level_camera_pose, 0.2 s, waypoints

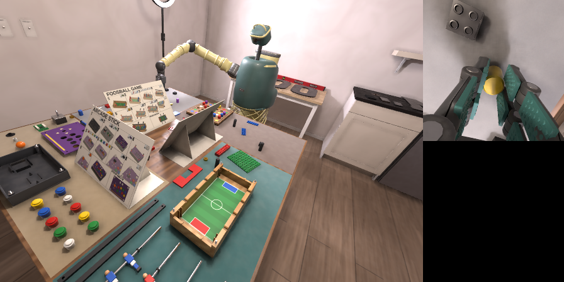R -406 628 1670, 0 100 -1, -87 1 49, 22. Base. Camera 667, 7 56 82, 99 -13 0
R399657667500600499413501549022 B500500500

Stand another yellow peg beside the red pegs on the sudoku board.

R399654668500600499413500549017
